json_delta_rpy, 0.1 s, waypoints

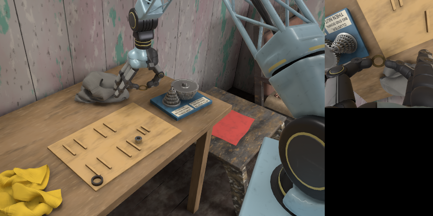R 670 -459 858, 0 0 -100, 71 70 0, 31, tips 0 -29 158, 30 111 168, 0 25 160, -30 101 173. Camera 170 457 1483, 33 -75 -57, -90 -44 5

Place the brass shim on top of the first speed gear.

{"arm": {"position": {"x": -45.2, "y": -44.1, "z": 10.0}, "rotation": {"roll": 0.4, "pitch": 0.2, "yaw": -17.3}, "grip": 0.11, "thumb": {"thumb_x": 0.0, "thumb_y": 3.2, "thumb_z": -1.2}, "index": {"index_x": 0.0, "index_y": -0.5, "index_z": 0.5}, "middle": {"middle_x": 0.0, "middle_y": -4.1, "middle_z": -1.6}, "ring": {"ring_x": 0.0, "ring_y": 0.3, "ring_z": -0.1}}}
